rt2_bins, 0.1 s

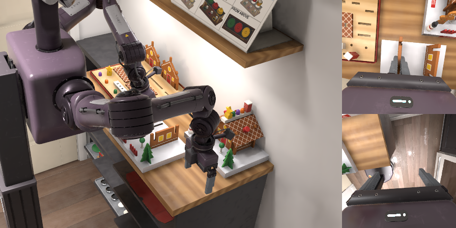R 363 -401 191, 0 0 -100, 0 -100 0, 110. L 434 66 114, 34 3 -94, 7 -100 0, 7. Base. Camera -242 -1225 1169, 41 69 -59, 88 -48 6

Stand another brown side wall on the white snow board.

0 128 128 128 128 128 128 0 127 127 128 128 128 128 255 128 128 128
